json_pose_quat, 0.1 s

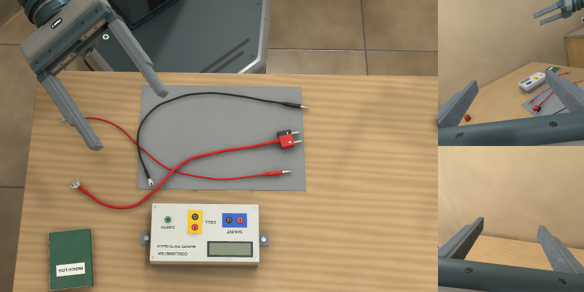R 559 -481 1188, 99 -8 -6, -10 -91 -40, 102. L 558 78 1101, 37 -92 -7, -92 -36 -16, 128. Camera 912 -635 1997, -28 25 -93, 63 77 2
{"right": {"position": [0.559, -0.481, 1.188], "rotation": [0.114, -0.708, 0.177, -0.674], "gripper": 0.102}, "left": {"position": [0.558, 0.078, 1.101], "rotation": [0.334, 0.572, -0.458, 0.593], "gripper": 0.128}}

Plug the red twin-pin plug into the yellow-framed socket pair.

{"right": {"position": [0.579, -0.448, 1.138], "rotation": [0.175, -0.661, 0.161, -0.712], "gripper": 0.098}, "left": {"rotation": [0.334, 0.571, -0.457, 0.594]}}
